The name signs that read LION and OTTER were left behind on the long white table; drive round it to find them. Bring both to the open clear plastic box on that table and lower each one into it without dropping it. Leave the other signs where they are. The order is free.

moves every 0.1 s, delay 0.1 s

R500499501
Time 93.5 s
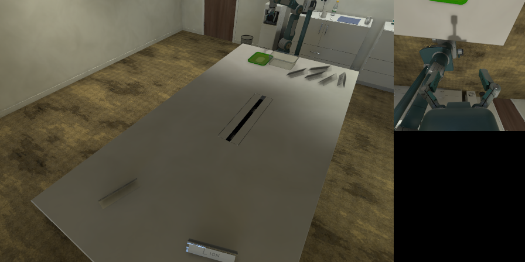C543 R683682867500600501409500542070

B500501500
B499505498
B498510496
B497515495
B497520493
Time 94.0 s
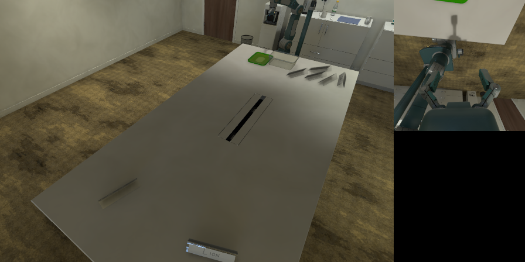C543 R684683867500600501409500542070

B496524491
B496528490
B495533488
B494537486
B493541485
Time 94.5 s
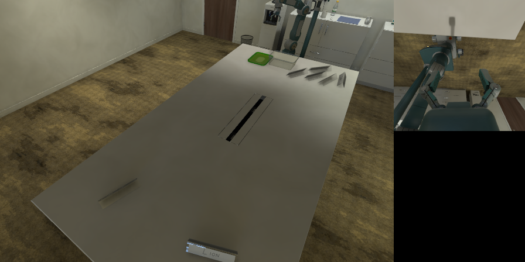C543 R698683865500600501411500546070

B493544484
B492548483
B492552481
B492556479
B491558479
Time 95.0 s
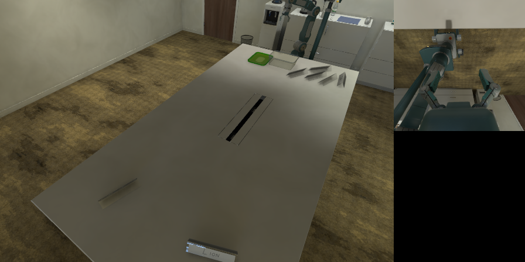C543 R721683861500600500414500552070

B490561478
B490564477
B491566476
B490568475
B490569475
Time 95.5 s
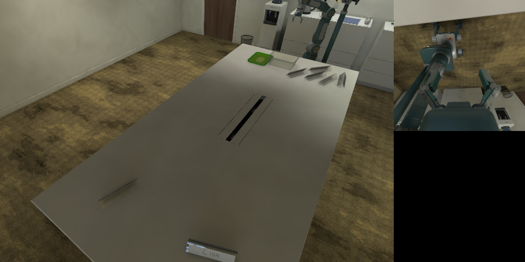C543 R752683853500600500419500559070

B489571474
B489572473
B489573473
B489573474
B489573473
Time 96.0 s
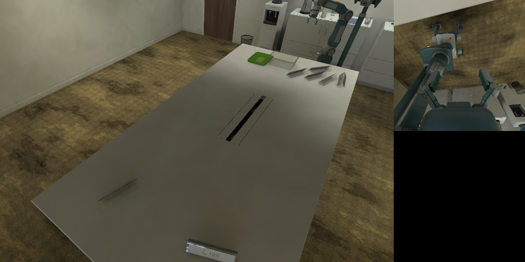C543 R784683842501600500426500567070

B489573473
B490572474
B490571474
B490570474
B489569475
